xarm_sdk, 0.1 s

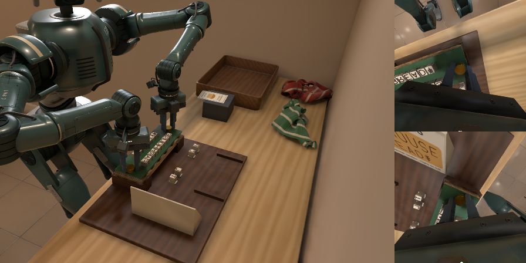R 354 -192 92, 0 0 -100, -79 -61 0, 25. L 355 48 93, 0 0 -100, 53 85 0, 24. Base. Camera 781 -811 715, -29 78 -55, 92 38 6
right.set_servo_cartesian([353.8, -191.8, 91.7, -179.9, 0.2, -52.4])
right.set_gripper_position(189)
left.set_servo_cartesian([355.0, 48.1, 92.8, -180.0, 0.0, 147.7])
left.set_gripper_position(188)
base.move(0.0, 0.0, 0.0)

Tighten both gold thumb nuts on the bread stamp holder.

right.set_servo_cartesian([354.8, -192.6, 91.7, -179.9, 0.2, -80.4])
right.set_gripper_position(0)
left.set_servo_cartesian([355.3, 47.3, 93.8, -179.7, 0.4, 119.7])
left.set_gripper_position(2)
